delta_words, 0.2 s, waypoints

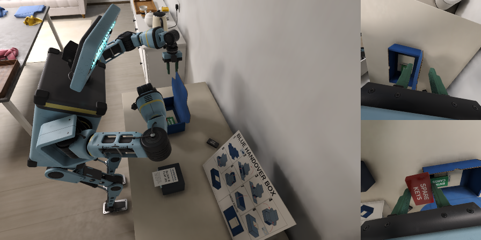R -102 822 729, 19 98 7, -37 0 93, 49. L -29 751 1067, 2 98 -18, 95 3 30, 40. Base. Camera 997, 2 75 66, 100 -3 0

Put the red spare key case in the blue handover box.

R right 1 away 51 cw 1 close 6 L right 0 B500500500
